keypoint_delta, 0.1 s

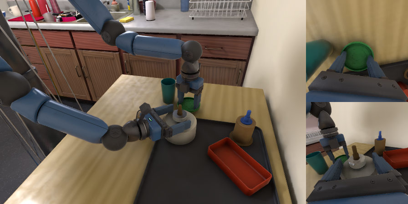R 58 421 475, 88 10 47, 48 0 -88, 90. L 118 477 617, 1 100 -1, 77 -1 -64, 63. Base. Camera 512, -4 60 80, 100 6 0

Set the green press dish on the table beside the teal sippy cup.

R499511501499509498499510498 L502503499493500506507499493 B500500500
